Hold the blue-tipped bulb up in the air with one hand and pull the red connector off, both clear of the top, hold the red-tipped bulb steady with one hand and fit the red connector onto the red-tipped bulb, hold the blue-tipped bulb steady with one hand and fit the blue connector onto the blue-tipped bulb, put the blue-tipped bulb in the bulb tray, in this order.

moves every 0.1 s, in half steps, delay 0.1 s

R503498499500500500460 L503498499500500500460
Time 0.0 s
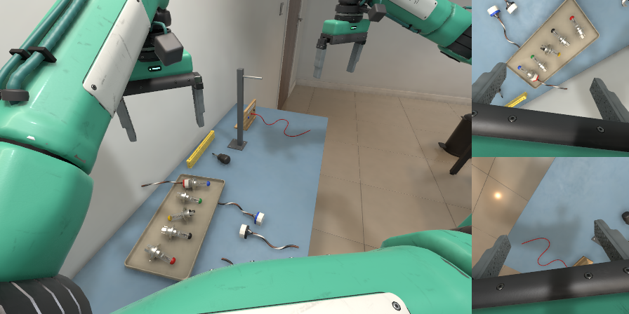C537 R567548411500600500409500459110e653528416 L467552336500600500409500459110e466536253

R503500499500504500460 L504502502500504500460
R499502497499510497460e495490496 L503510508502510501460
R495508496495518496468e494478493 L503522514502520501460
R492510493494528493500e489474491 L501532520504532502475
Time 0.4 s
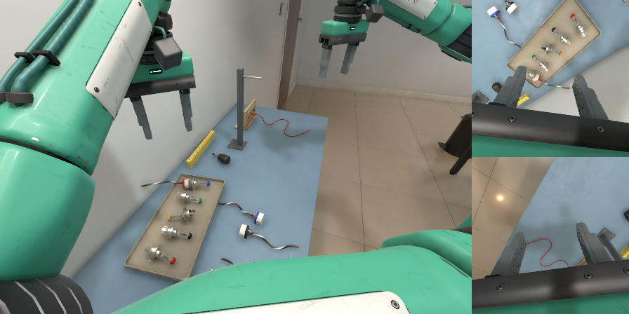C537 R566549410502600499406501466046e653525415 L467554338500600500406500466041e465537253

R490512492492534493500e487468488 L498538525504538502500
R488514493492536493500e487460484 L499542528504538500500
R490514494492536493500e488456482 L501542529504538500500
R490514494492538493500e485464483 L500542526504540502500
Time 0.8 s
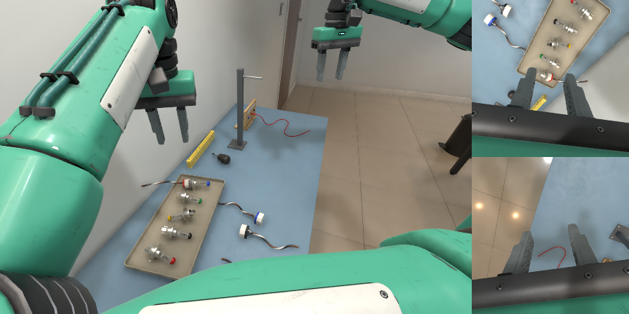C537 R563553409507599492401506491046e651517412 L466563344501600503400501493036e465538255

R489512491492538493500e479482487 L500540526506540502500
R488512493492536493500 L499542528506538500500
R488514493492536493500 L499542528504538500500
R488516493492536493500 L499542528504538502500
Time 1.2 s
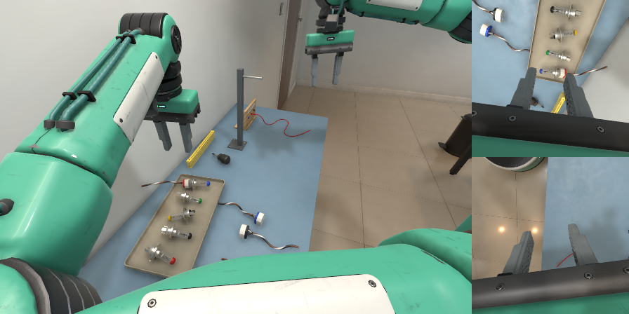C537 R560556408509598484402512517046e647515411 L466573349502600506402501522036e465540257

R489514491492536493500 L501542529504540502500
R489512491493536491500 L502542527506540502500
R489514491493536491500 L502542527506540500500
R488514493492536493500 L500542526504538500500
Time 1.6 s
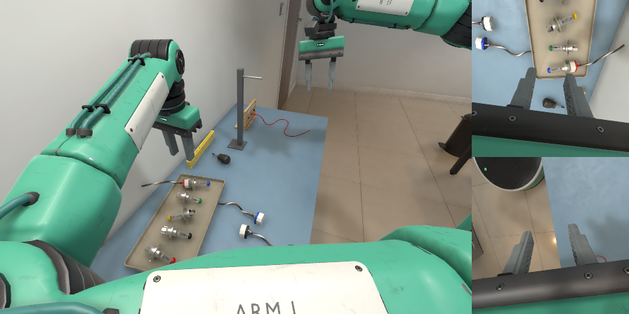C537 R557559407510597476411520541046e643518410 L465582355503600508413499549036e464542259

R486514492492536493500 L499542528504538502500
R486514492492538493500 L501542529504538502500e498502521
R486514492492536493500 L502540527506538502500
R488514493492536493500 L502540527506540502500
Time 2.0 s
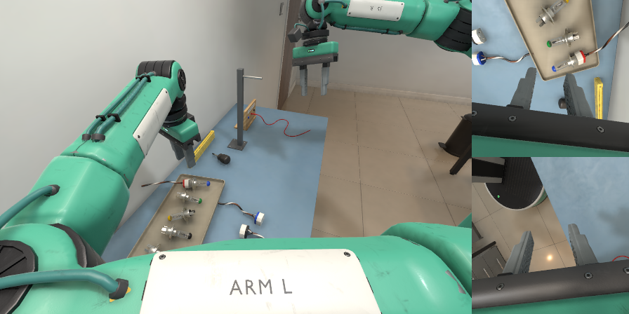C537 R553562405508594468426527562046e641520410 L465591361505599510430497571036e464543264

R486514492492536493500 L502542527504540500500
R486514492492538493500 L500542526504538500500
R486512492492538493500 L500542526504538502500
R486512492492536493500 L502542527504540502500
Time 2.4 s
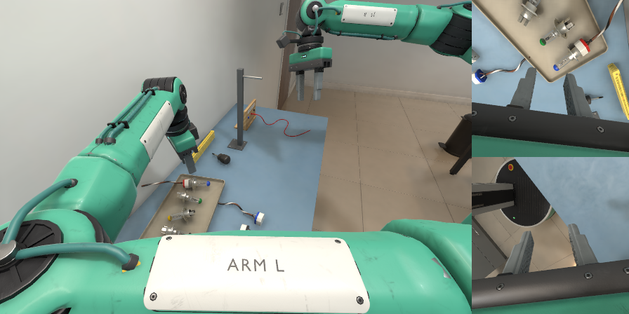C537 R550566404504592461447535577046e639523410 L464601367508599511453495588036e463545269

R486514492492536493500e488506497 L502542527504540502500
R485514494493536491500 L500542526506538500500
R485512494492536493500 L500542526506538500500e500510532
R485512494492536493500 L500540526506538502500e502510538
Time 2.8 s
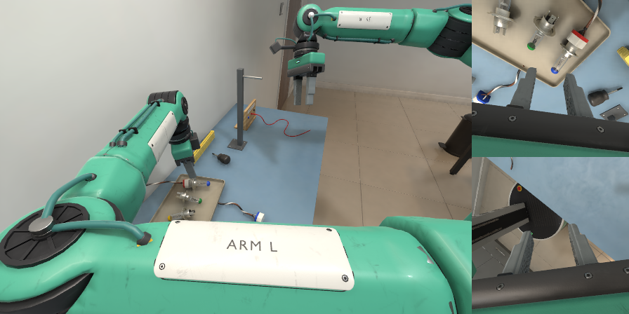C537 R546569403499589455472543586046e638524410 L464610373512599511480491598036e463548275

R489510495492530493500 L502540527504538502500e503514540
R493508495495522496500 L502542527504538502500e504516538
R495504496498514499500 L502534522504534502500
L503524514504524502500
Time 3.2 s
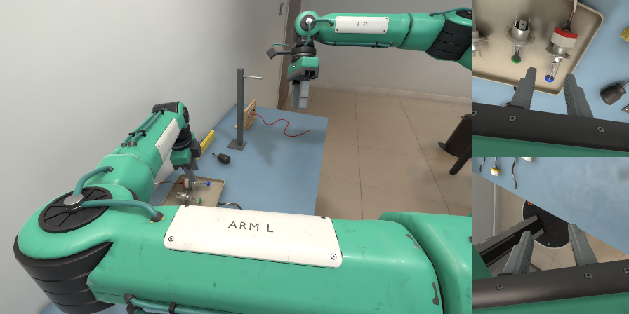C537 R543571402494588452488547588046e638525410 L464619378514599510507489599036e464550282

R503496499500500500500 L501510507502514501500
hold
L502498501
hold
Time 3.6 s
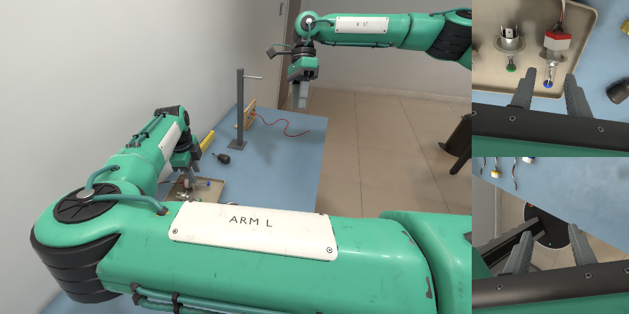C537 R543571402494588452488547588046e638525410 L464621380514599510513488598036e464551283

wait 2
R505498498
L505496498
R505496498 L505494498
hold
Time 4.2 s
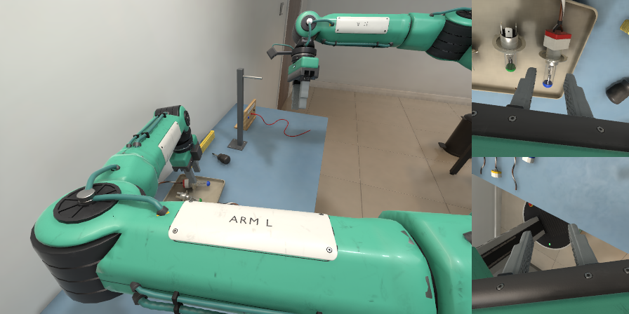C537 R544571402494588452488547588046e639525410 L464621380514599510513488598036e464551283

hold
hold
L502510501502500501500
L502524501
L505538504
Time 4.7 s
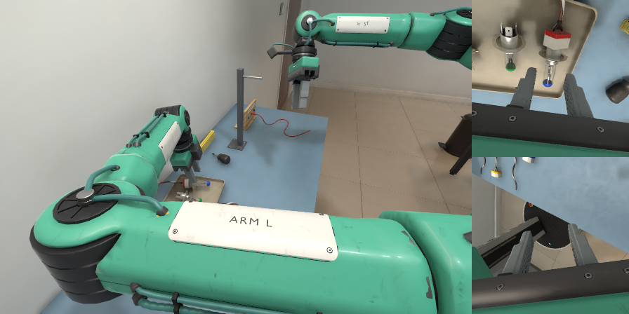C537 R544571402494588452488547588046e639525410 L464622380514598511513488598036e464552283

L507544505
L507540503
L506524502
L504508502
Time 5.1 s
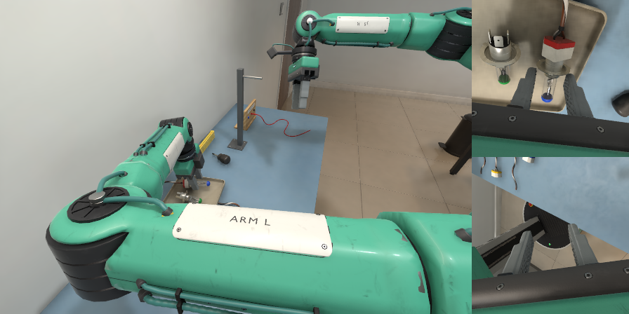C537 R544571402494588452488547588046e639525410 L465631381514598510513488598036e465555285

hold
L503498499
L503498499500498500464
hold
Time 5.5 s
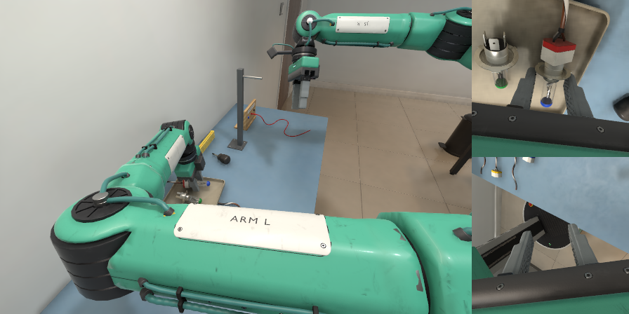C537 R544571402494588452488547588046e639525410 L465632381514598511512488598030e465556285

L503496499
hold
hold
hold
L503478499
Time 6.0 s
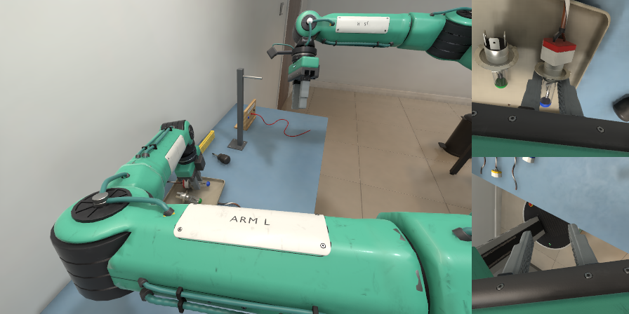C537 R544571402494588452488547588046e639525410 L465632381514598511512488599020e465556285

L505456498e499482497
L515428500503502503500e498474495
R505498498 L530416500503504508500e497470490
L561434499504506517500e498472495
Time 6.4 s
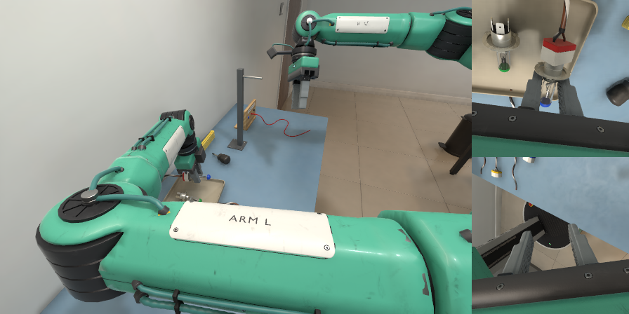C537 R544571402494588452488547588046e639524410 L467619381512599512514486598020e464551283

L591464499505508526500
L606482500508510529500
L608486501508512529500
L608488501508512529500
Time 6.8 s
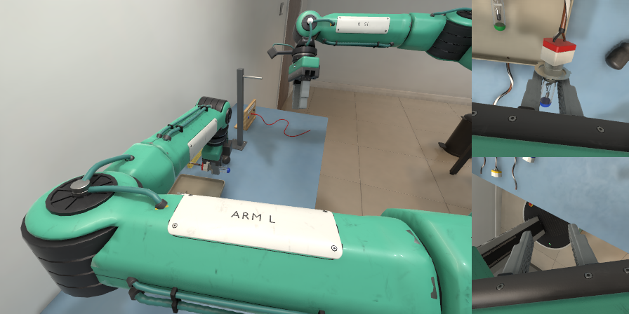C537 R544571402494588452488547588046e639525410 L487614381493598517523485596020e464548284

L610488502508510529500
L610488502508510527500
R503500497 L610486502508510529500e520490582
R499512491500502500500 L608486501508510529500e529488594
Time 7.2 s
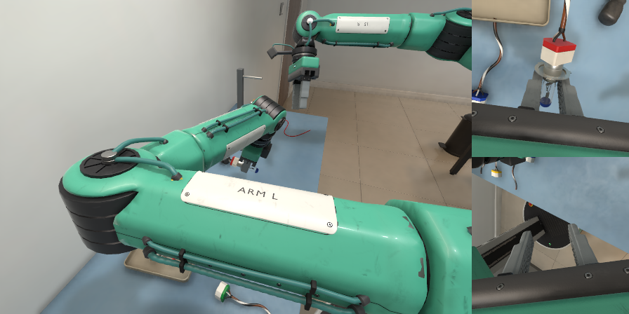C537 R544571402494588452488547588046e639525410 L510612382474594524533486593020e467546297

R494530482498506499500 L610486502508512529500e537490604
R489554468496510498500 L608486501508512529500e546490610
R485574457497512497500 L603486501508510527500
R482580454497512497500 L582488501506506522500
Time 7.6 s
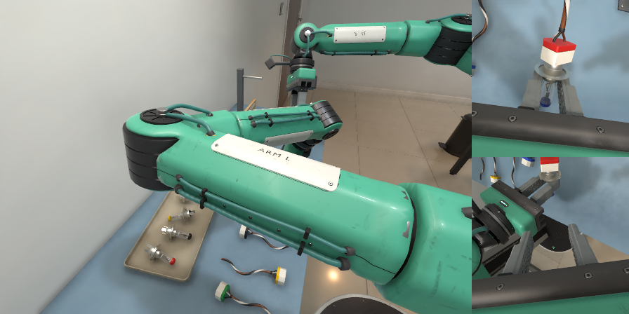C537 R541582396493587451495549587046e637530411 L531609382458585532543488589020e477544320

R479572457498510499500 L556492499505504515500
R482556465500506500500 L529496499
R486536475 L510498497501502503500
R493516486
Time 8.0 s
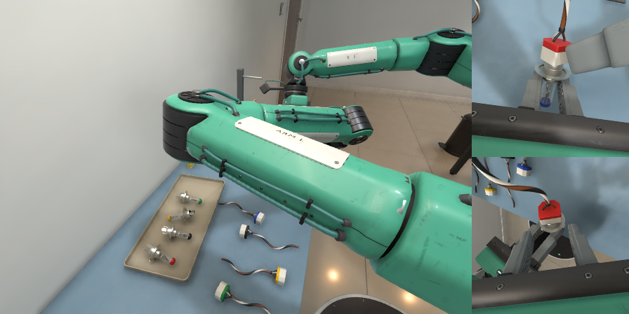C537 R537594389491587451499549587046e634536410 L539608382453581534546489588020e482544328

hold
hold
hold
R503498499
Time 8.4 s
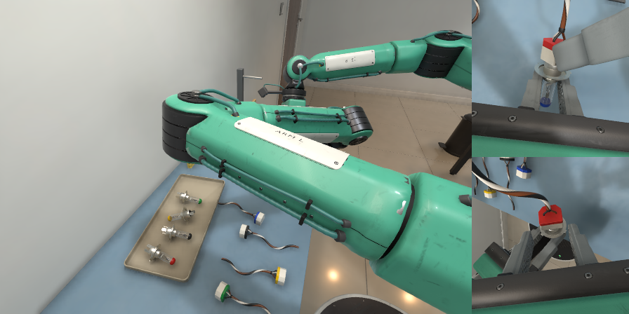C537 R537595389491587451499549587046e634536410 L539608382453581535546489588020e482544328

R501500498
R500508496500504500500 L503498499
R497518492500506500500
R491530485
R487536479
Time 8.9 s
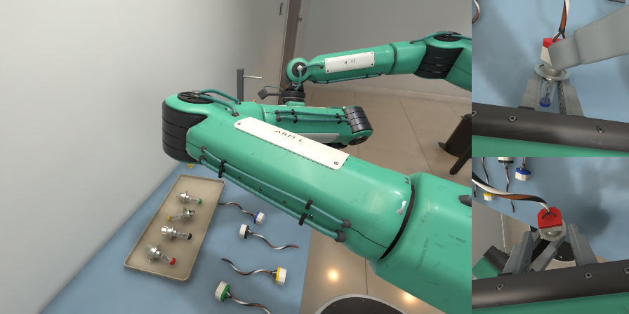C537 R536598388490587451501549587046e633538410 L539609382453581535546489588020e482544328

R487530479
R491518485
hold
hold
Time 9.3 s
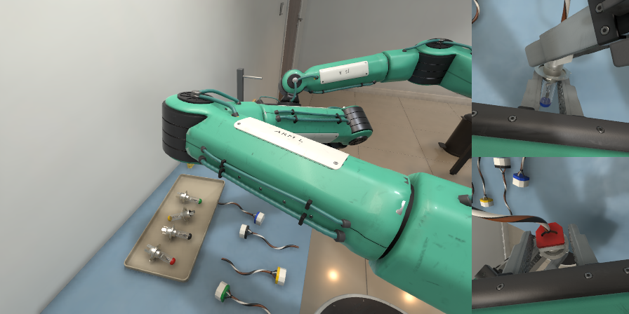C537 R533604385490587451501549587046e630541409 L538609382453581535546489588020e482544328

R503498499500500500460
R503498499500500500460
R503498499500500500468
hold
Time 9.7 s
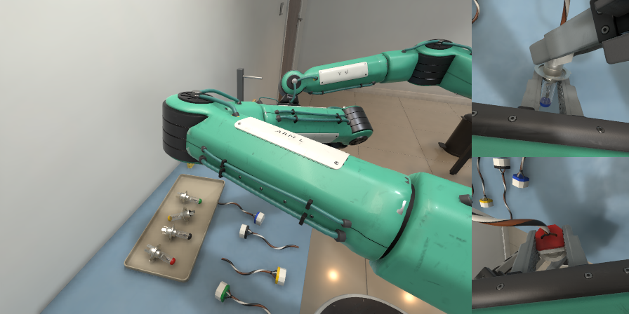C537 R533604385490587451501549587032e630541409 L539609382453581534546489588020e482544328

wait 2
R501496498
R500496500499500502500 L505500498498500499500
R497494501 L508502497
R497494501499504502500
R494490498494510500500 L510502496
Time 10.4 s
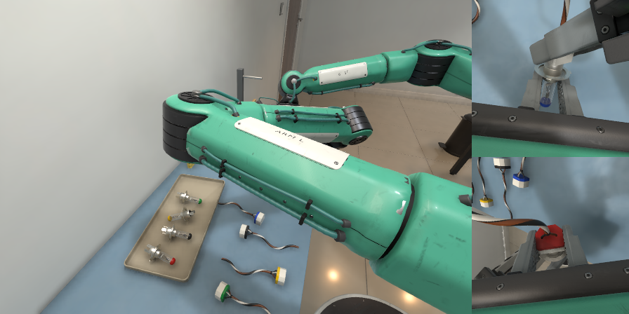C537 R533604385490586451502550587031e630541409 L538609383453581534546490588020e482544328

R496486494488514497500 L510502496499500497500
R494488498496506500500
R494492504508494507500
R495496507516486513500
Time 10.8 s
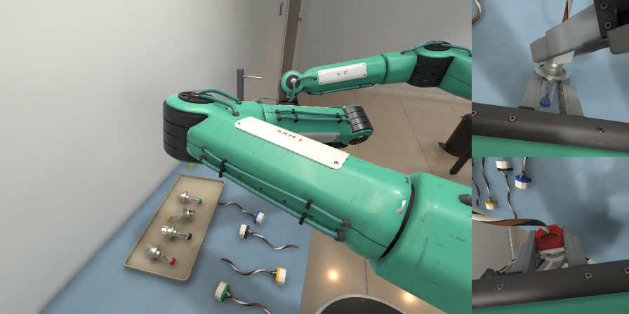C537 R532603385490586449504551586031e630542409 L538609383452581534545490589020e482544329

R496496509518484514500
R496492505506496507500
R496490500493510497500
R495486496483520493500
